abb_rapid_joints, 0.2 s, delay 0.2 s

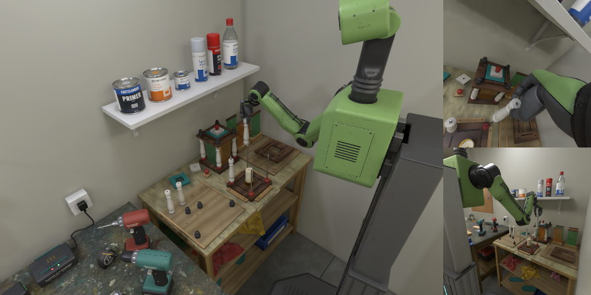R joints 28 21 105 -102 33, 566 -328 371, 0 1 -100, 79 -61 0, 19, tips 14 27 125, 24 61 126, 6 62 125, -10 38 59. Torso joints 881. Base. Camera -5 730 1067, 46 -67 -58, -84 -54 -5
MoveAbsJ [27.9,21.2,104.8,-102.0,32.7], vmax, fine, tool0;
g_MoveTo 18.7;
Set_thumb [14.3,27.5,124.6];
Set_index [23.9,60.6,125.8];
Set_middle [5.9,61.8,125.1];
Set_ring [-10.0,38.0,58.7];
Set_torso [881.1];
Set_base [0.0,0.0,0.0];

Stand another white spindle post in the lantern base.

MoveAbsJ [28.0,21.0,104.7,-102.0,32.6], vmax, fine, tool0;
g_MoveTo 3.9;
Set_thumb [15.9,43.1,120.5];
Set_index [22.4,51.1,122.8];
Set_middle [6.3,55.1,122.5];
Set_ring [-10.0,38.2,59.2];
Set_base [0.0,0.0,-0.9];
